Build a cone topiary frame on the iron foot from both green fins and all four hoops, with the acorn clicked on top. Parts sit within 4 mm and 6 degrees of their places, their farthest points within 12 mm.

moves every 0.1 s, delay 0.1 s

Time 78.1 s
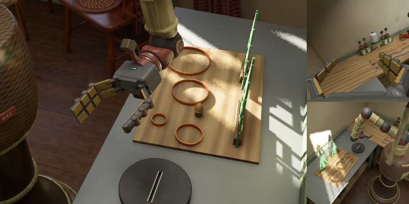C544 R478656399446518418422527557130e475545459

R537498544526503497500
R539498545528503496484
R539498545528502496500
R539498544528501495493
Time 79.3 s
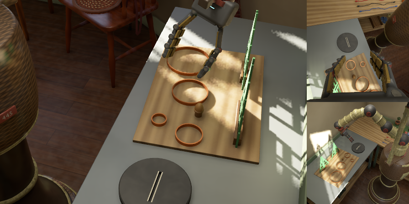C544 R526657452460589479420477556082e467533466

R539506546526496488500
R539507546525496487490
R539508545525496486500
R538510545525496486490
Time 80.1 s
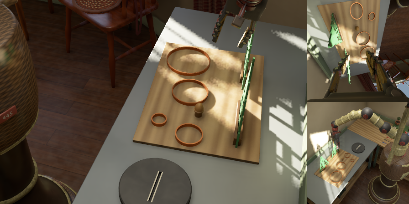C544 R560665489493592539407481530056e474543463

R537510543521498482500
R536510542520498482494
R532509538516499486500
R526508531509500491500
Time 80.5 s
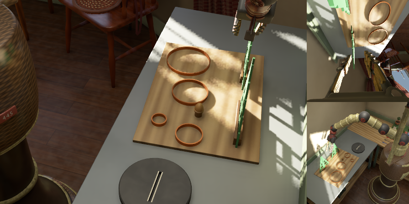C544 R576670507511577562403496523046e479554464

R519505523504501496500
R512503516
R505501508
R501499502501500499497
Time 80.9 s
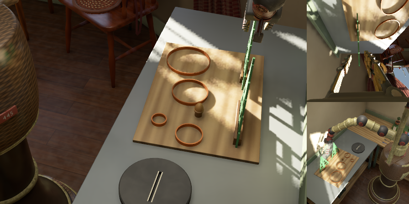C544 R584673515515574566403500523046e483564467

hold
hold
hold
R498498500500500500497
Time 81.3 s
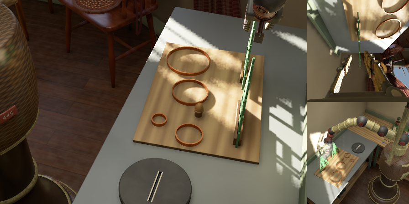C544 R584673515516573567403500523044e483565467

hold
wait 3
R497497500
R496496500
R496496500
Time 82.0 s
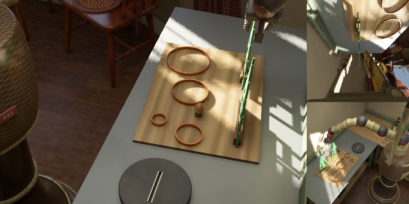C544 R584673515516573567403500523043e483565467

hold
hold
hold
R498507509499500500495
R499516518499500500486
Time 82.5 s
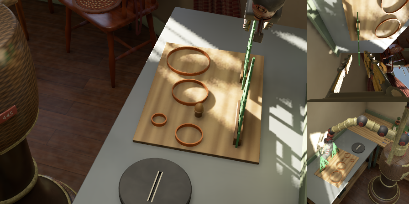C544 R584673515516573567403500523043e483565468

R500526527
R502527528500500500481
R501525525
R501519519
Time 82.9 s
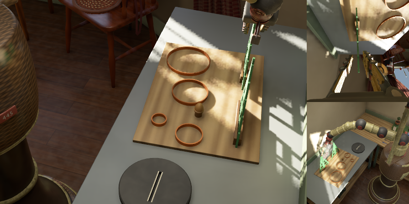C544 R585682525515574566403500522032e485573472

R500510511
hold
hold
R497497499500500500476
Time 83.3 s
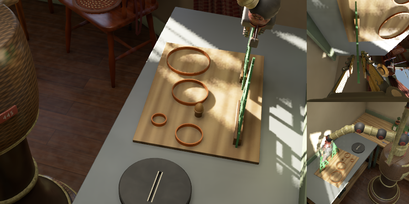C544 R586688530515574566403500523024e486579475

hold
hold
hold
hold
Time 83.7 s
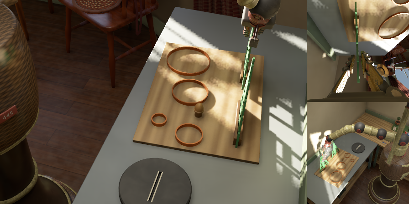C544 R586688530515574566403499522019e486579475

hold
hold
hold
hold
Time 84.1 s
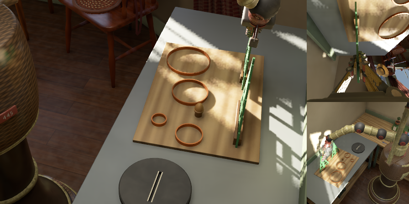C544 R586688530515574566403499522005e486579475

hold
R498482500
R497466499
R492451491
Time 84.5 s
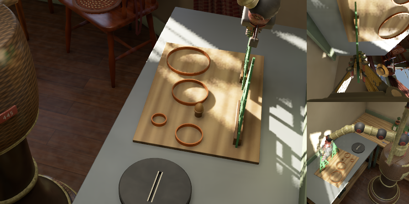C544 R586687530515574566403499523005e486578475

R484453480500501500500
R476467466
R470486455
R466499449500500501500
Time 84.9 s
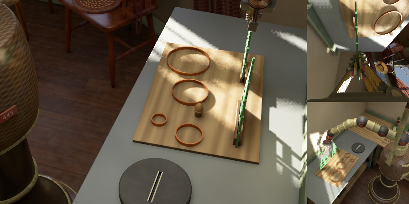C544 R581670523516574566403500524005e481559471

R466502448
R466501449
R465501450500500500500
R465501449500501500500
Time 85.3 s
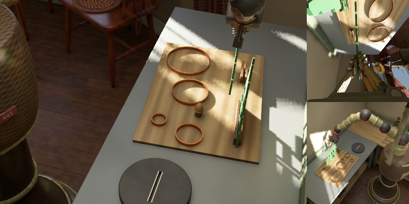C544 R567670502517574566403500525005e477548460

R464501449
R465501448500501501500
R465502449
R466502449
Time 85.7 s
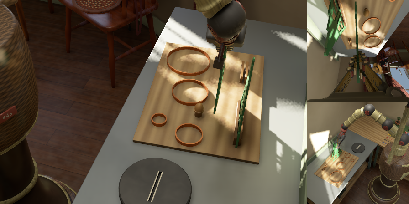C544 R553671482518573566404500527005e471541448

R466501449499500500500
R466501448499501500500
R465501448
R465502448500501501500
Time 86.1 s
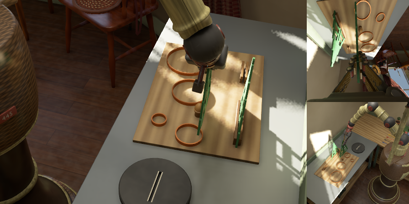C544 R540672462519573565404500528005e465536436

R466501448
R465502449
R466501449500501500500
R465501449
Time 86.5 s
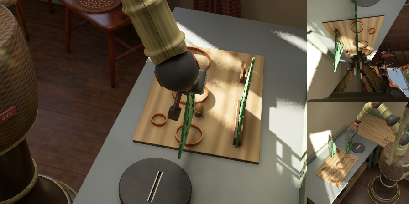C544 R525673439519573565404500529005e457534420

R465501449
R466502450
R469504453499501501500
R475511463
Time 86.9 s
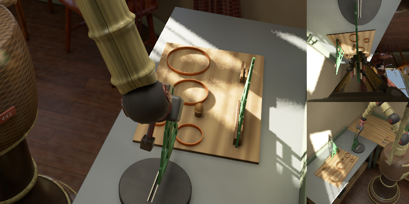C544 R511674419520573565405500530005e449535407

R482517474
R490519487500500500500
R496514495
R498508500
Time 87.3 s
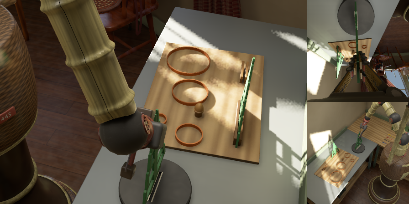C544 R505680410521573565405499531005e448540401

hold
hold
hold
R499498501
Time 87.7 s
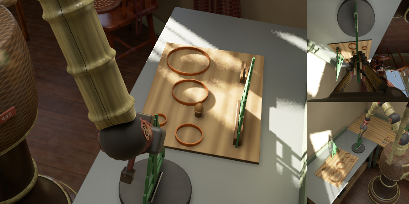C544 R505682410521574565405500531005e449541401

R500500502499500500500
R501501504498500501500
R501501505498500501500
R500501505498500501500
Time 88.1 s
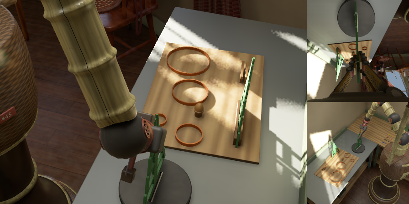C544 R506683411520575563405499531005e450540403

R499502504498500500500
R499503503
R499503501
R498503500
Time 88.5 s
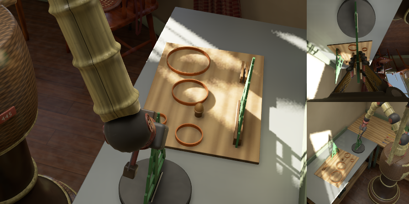C544 R506684413520576562405500531005e451541403

R498502500
R498502500
R499498500
R499498501
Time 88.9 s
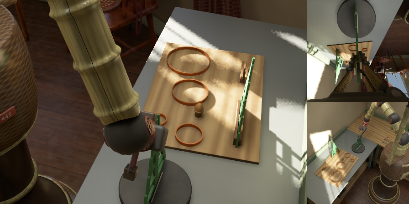C544 R506685412520576562405500531005e451542403

R499498501
hold
hold
hold
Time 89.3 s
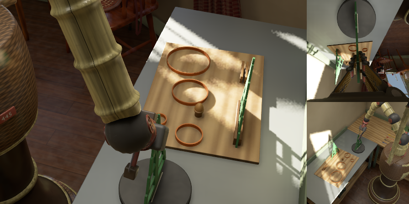C544 R506685412520576562405500531005e451541403

R499499500
R501499499
R502500499
R503500499
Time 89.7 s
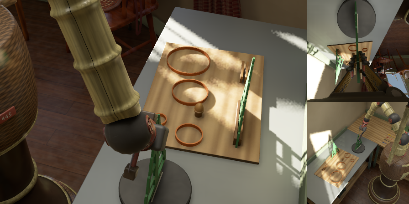C544 R506685412520576562405499531005e451541403

R503499499
hold
R501499499
hold
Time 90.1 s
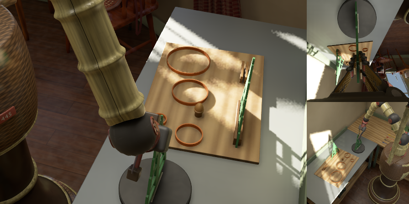C544 R508685412518576562405498531005e452542403

R498500500
R496502500
R495504499501500498500
R494505497502500498500
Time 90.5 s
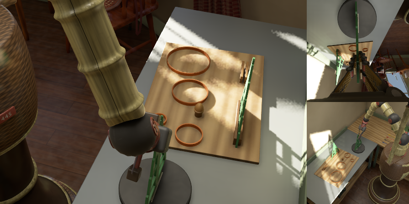C544 R507686412519576562405498531005e452543403

R495505497
R496504497502501499500
R497503498
hold
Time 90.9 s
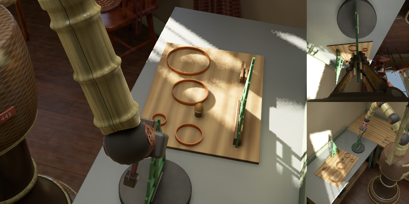C544 R506687410521573565405499531005e451546400

hold
hold
R498502501
R498504501
R498506501
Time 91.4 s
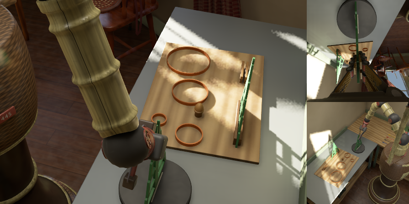C544 R506688410521573565405499531005e451546400

R498507500
R498507500
R498508500
R499499500500500500500
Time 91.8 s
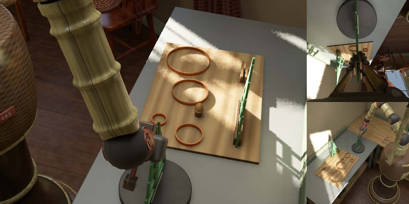C544 R506688410521573565405499531005e452547400

R498498500
R498498500499500500500
hold
hold
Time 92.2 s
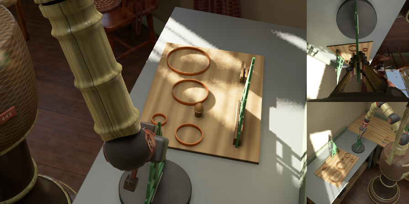C544 R506689410520573565405498531005e452547400

hold
R498498500499500500518
hold
hold
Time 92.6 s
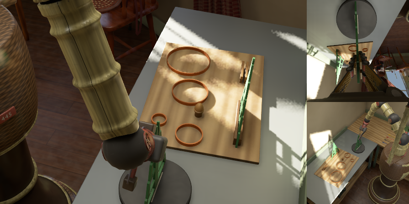C544 R506689410521573565405499531005e451546400

hold
hold
hold
R498498500499500500504
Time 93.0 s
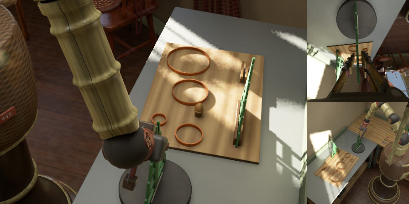C544 R506688410521574565405499531024e451546400

R496491493
R493480483500500499507
R492468470500500499500
R492463462500500500506
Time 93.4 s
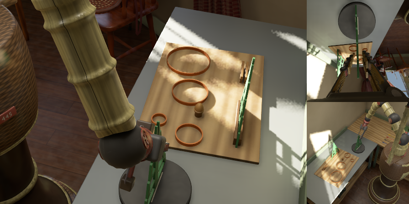C544 R504682404521574564405500531034e447542398

R502469459498499501500
R515480460495498502500
R530492482493498502500
R540499511492498502500
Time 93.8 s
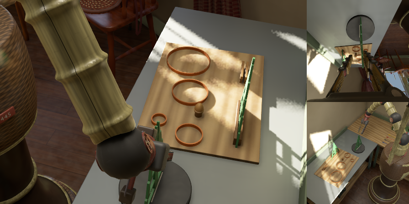C544 R507673390519577561405500530037e444540396

R543503537492499502500
R541502545492499502503
R537502546492499502500
R535502545493499501500
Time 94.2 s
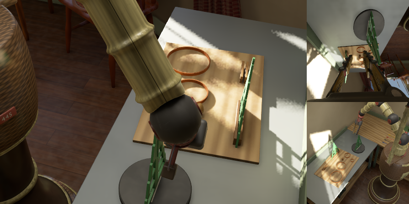C544 R524675403514584553404499528037e453540407

R535502544494499501500
R535502544494499501500
R535503545494499501500
R534502546494499500500
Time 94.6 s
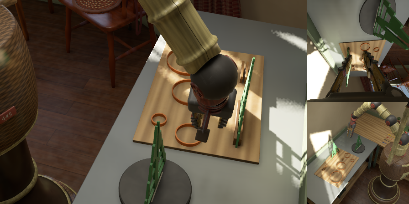C544 R540677420511589545403499526040e462541420

R534502545494499500500
R534501545494499501503
R533502544494499501500
R532502542494499500500
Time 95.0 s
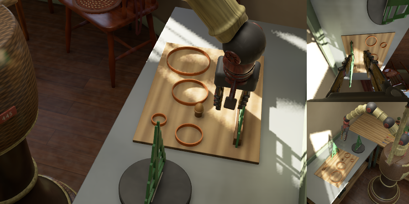C544 R555678439508592537403499524040e470545434

R527502537495499500500
R522500530496499500500
R516499522497500500500
R510499514498500500500
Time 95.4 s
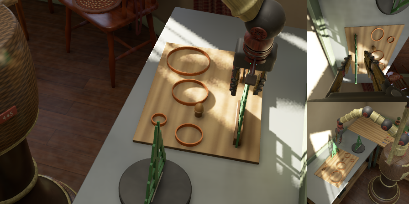C544 R566680453506595531403499523043e476551446

R504498508
hold
R499498500500500499500
hold
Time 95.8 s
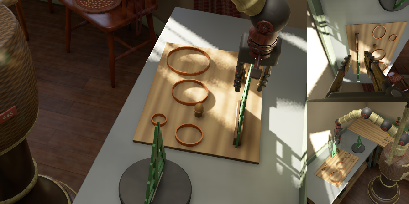C544 R568680456506595529403499523043e477553449

hold
hold
R499509504500500500493
R500521507501500500485
R500533511
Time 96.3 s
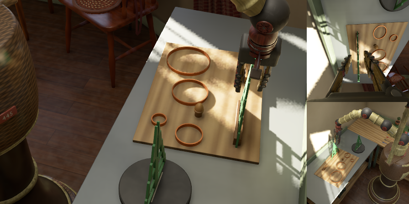C544 R569681456507595529403500523043e478554449

R502533511501500499481
R500531511
R500524508
R499512504
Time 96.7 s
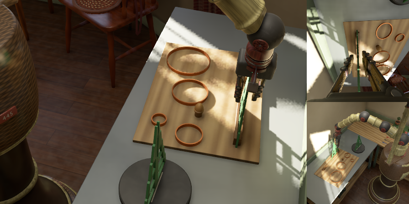C544 R570695461506595530403499523026e482564450

R498503501500500500500
hold
R498498500500500500476
hold
